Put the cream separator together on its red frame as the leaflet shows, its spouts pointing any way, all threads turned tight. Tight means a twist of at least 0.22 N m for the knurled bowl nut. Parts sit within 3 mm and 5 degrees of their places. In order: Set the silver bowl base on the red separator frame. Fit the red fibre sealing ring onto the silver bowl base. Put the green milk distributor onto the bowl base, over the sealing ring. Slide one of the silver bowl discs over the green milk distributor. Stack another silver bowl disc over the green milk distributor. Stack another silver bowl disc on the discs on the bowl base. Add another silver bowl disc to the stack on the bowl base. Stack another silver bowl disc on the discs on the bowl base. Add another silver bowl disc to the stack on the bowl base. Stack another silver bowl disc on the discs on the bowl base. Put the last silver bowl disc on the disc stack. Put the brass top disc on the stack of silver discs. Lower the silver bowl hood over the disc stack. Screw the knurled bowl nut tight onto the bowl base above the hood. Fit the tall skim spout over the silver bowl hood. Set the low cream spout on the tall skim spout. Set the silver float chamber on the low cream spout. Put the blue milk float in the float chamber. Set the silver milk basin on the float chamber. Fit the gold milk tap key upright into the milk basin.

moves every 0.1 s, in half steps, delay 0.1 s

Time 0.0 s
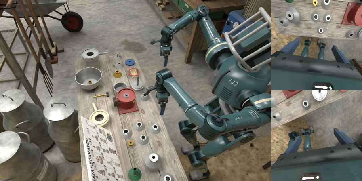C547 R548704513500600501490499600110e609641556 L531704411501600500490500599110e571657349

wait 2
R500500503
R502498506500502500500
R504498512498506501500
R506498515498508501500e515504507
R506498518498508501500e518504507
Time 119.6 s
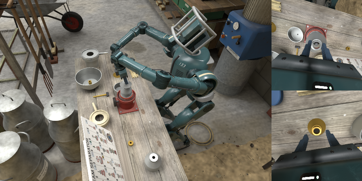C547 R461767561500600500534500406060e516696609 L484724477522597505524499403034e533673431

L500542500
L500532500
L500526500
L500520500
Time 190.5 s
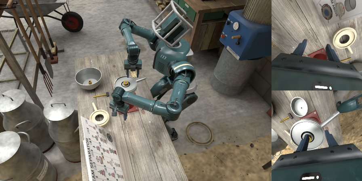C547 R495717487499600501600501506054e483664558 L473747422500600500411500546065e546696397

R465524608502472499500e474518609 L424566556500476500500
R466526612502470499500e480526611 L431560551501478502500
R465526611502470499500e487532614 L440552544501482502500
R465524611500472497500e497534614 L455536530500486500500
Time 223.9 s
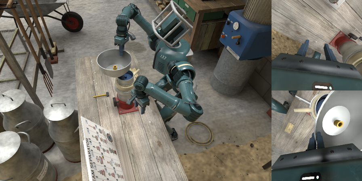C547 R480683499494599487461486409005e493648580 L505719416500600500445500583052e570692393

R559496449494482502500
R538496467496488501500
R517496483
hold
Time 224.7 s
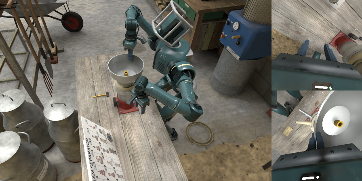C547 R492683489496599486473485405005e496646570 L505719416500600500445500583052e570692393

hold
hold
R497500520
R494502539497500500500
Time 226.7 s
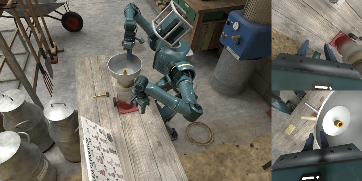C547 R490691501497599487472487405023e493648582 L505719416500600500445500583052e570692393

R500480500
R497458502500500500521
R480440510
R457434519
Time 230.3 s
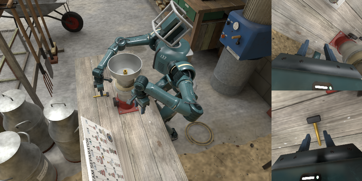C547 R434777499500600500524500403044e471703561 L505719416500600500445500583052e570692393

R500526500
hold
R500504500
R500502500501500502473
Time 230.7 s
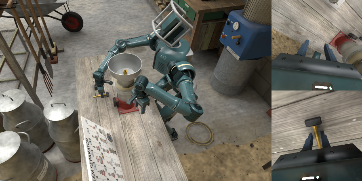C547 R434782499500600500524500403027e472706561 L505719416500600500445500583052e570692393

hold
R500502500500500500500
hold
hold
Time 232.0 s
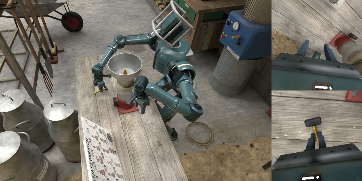C547 R432774506500600500555501417012e470701569 L505719416500600500445500583052e570692393

R489504538502446499500
R491514529500458500500
R496526518500476500500
R499530508
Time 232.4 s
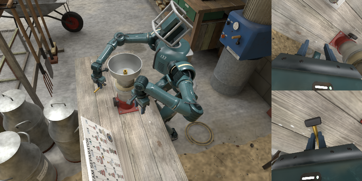C547 R429776515500600500585501447012e469702576 L505719416500600500445500583052e570692393

R500526503
R500520500500500500500
R500514500
R500510500
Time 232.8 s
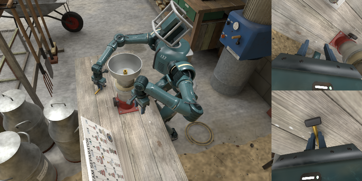C547 R429781516500600500585500448012e469705575 L505719416500600500445500583052e570692393

R500506500
hold
hold
R501504502500500500520
hold
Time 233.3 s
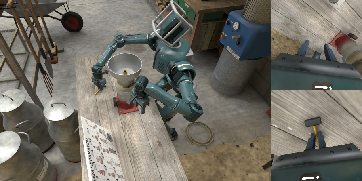C547 R429782516500600500585500448012e469705575 L505719416500600500445500583052e570692393

hold
R503504498
hold
hold
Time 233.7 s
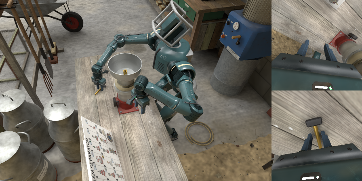C547 R428782516499600500585501448031e469705575 L505719416500600500445500583052e570692393

hold
hold
R507490502484500509539
R510476507469500518500
R511464514457500526500
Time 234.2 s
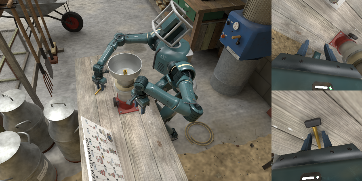C547 R429780517493599490585501448042e469702585 L505719416500600501445500583052e570692393

R513462515450500530500
R513464515445498530500
R515468517447498532500
R516474515448500531500
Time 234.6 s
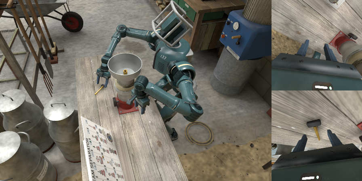C547 R432772520471584454586501448070e475702612 L505719416500600501445500583052e570692393

R518480514449498528500
R515486514455498526500
R512492513465498521500
R508494507480500513500
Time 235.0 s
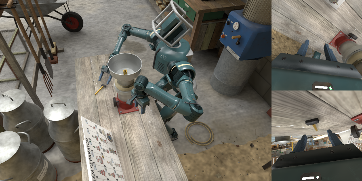C547 R434769523459560432586500448070e483710625 L505719416500600500445500583052e570692393

R501498502
hold
hold
hold
hold
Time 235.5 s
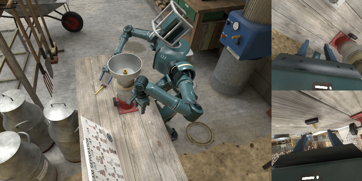C547 R435768524457555428586500448070e487715629 L505719416500600500445500583052e570692393

R500500500
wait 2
R493514500
R487530502500500500489
R490540503
R496540501
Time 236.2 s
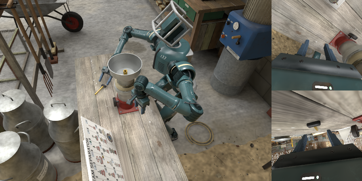C547 R433774524457555428586500448059e486718628 L505719416500600500445500583052e570692393

R500534500
R500526500
R500512500
hold
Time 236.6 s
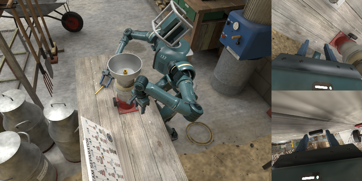C547 R433779524457555428586500448059e487722627 L505719416500600500445500583052e570692393

hold
R500500500500500500476
hold
hold
hold
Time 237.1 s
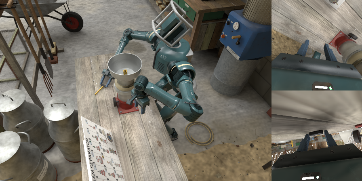C547 R433779524457554428586500448046e487722627 L505719416500600500445500583052e570692393

hold
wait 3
R500482500
R500460500501498502500e495462506
R499438496505494504500
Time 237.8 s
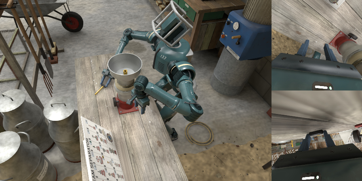C547 R433777524457555428586500448044e486718628 L505719416500600500445500583052e570692393

R499424488510490507500
R496410481516482511500
R497398475519476516500
R495388474523474518500
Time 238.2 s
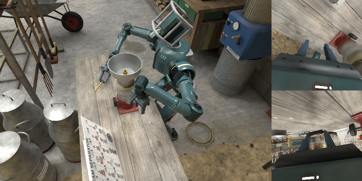C547 R433760521461559429590510458044e483699624 L505719416500600500445500583052e570692393

R495382474524472519500
R494380472524472519500e501420472
R497380470524472519500e500440470
R497382470524470519500e499450468
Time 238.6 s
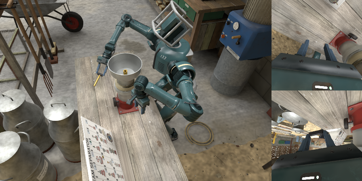C547 R432735516466566433594529481044e482681618 L505719416500600500445500583052e570692393

R497382472524470519500
R497382472524472519500
R497382472524472519500
R497382472526470518500
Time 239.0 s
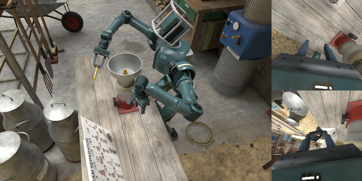C547 R432710510470574440590543508044e482671609 L505719416500600500445500583052e570692393

R500384473527468520500e505448432
R507384470529466523500e511442424
R517386470531466525500e518444420
R528388467529466523500e524446418
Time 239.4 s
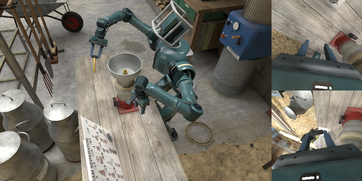C547 R433685503472582449577550539044e484660593 L505719416500600500445500583052e570692393

R537390465529466523500
R545394464531464525500
R555404464533462525500
R564420462535458527500
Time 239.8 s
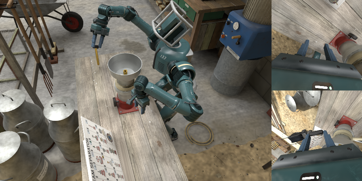C547 R442662496470587461554549569044e492649573 L505719416500600500445500583052e570692393

R573440461539456529500
R582470459539456529500
R588498457539458529500
R592526459537458527500
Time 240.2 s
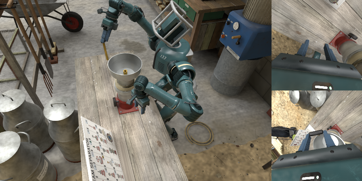C547 R457652489463589474523536590044e501644562 L505719416500600500445500583052e570692393

R593544461535458524500e532480493
R585550464531462522500
R575546470527468520500
R555536477521478515500
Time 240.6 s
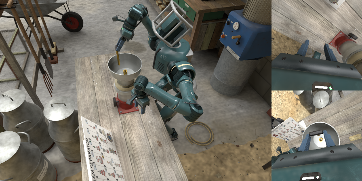C547 R476660481452586484489512599044e508640560 L505719416500600500445500583052e570692393

R537522485513486508500
R517510493505492504500
hold
R498500501500500500500
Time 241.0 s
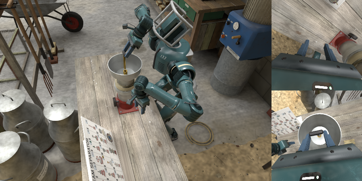C547 R485665477447584487476500597044e511639557 L505719416500600500445500583052e570692393

hold
R500500500
hold
hold
R500510500
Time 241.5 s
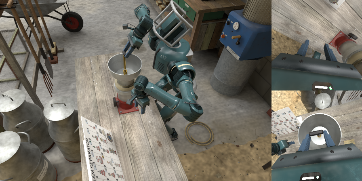C547 R485665477447584487476500597044e511639557 L505719416500600500445500583052e570692393

R501522502502500499500
R501524502
R500518500
R500518500
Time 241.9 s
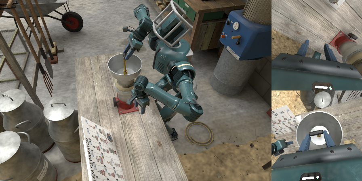C547 R485670477447584487476499597044e509640558 L505719416500600500445500583052e570692393

R500520500
R500524500
R500528500
R500526500
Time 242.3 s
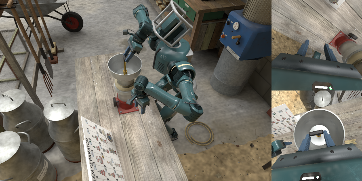C547 R485675477447584487476499597044e507641559 L505719416500600500445500583052e570692393

R500520500
hold
hold
hold
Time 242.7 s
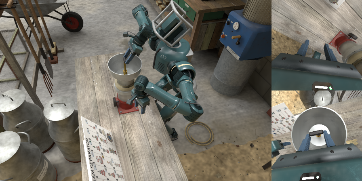C547 R485677477447584487476500597044e507641559 L505719416500600500445500583052e570692393

R500502500
R500502500502500499530
hold
R501500502
hold
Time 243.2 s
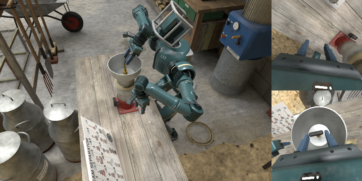C547 R485677478447584488476499597062e507641559 L505719416500600500445500583052e570692393

hold
hold
hold
hold
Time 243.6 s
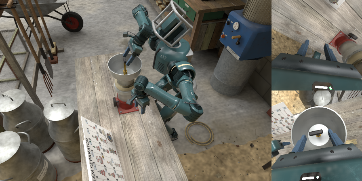C547 R485677478447584488476499597074e507641559 L505719416500600500445500583052e570692393

R502482499 L490500490
R498462501 L477500479
R493444515 L469500471
R487442537 L465500466
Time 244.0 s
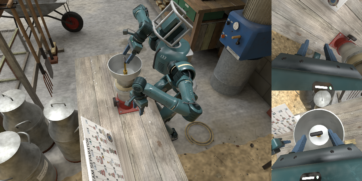C547 R485672478447584488476499597074e508640558 L502719413500600501445500583052e569692393

R475460568e495486564 L469500471
R465484593e482490593 L477500479
R459500610e474502606 L487500490
R459508612e474512609
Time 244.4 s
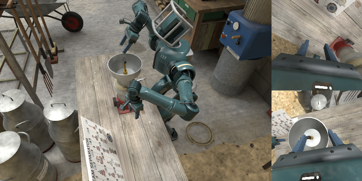C547 R477665497447584487476499597074e505638577 L496719407500600501445500583052e565690393

R460516611e478520608
R461524609e482528607
R461532609e486536605
R461536606e489542600
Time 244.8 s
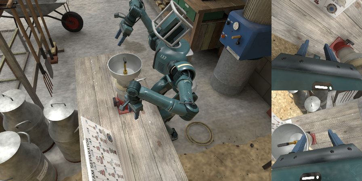C547 R469670521447584487476499597074e501644600 L496720407500600500445500583052e565691393

R466536595e495544588
R471532581e500542574
R480524560e502532553
R487516540e502520533
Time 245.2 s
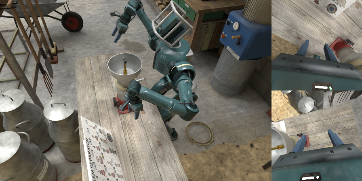C547 R462676538447584487476499597074e500653616 L496719407500600500445500583052e565691394

R493508518
R496502505 L500500500
hold
R500500500499500498500
hold
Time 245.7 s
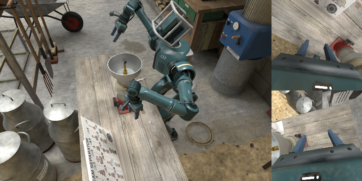C547 R461677541447584488476499597074e500654619 L496719407500600500445500583052e565691393

hold
hold
hold
hold
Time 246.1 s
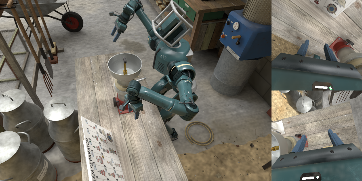C547 R461677541447584487476500597074e500655619 L496719407500600500445500583052e565691394

hold
hold
hold
hold
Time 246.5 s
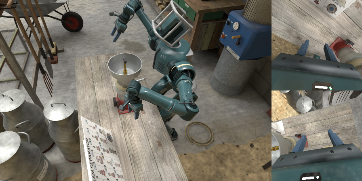C547 R461677541447584487476500597074e500654619 L496719407500600500445500583052e565691394

hold
hold
hold
hold
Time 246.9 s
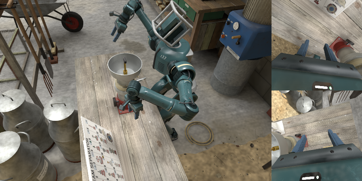C547 R461677541447584487476500597074e500654619 L496719407500600500445500583052e565691394

done
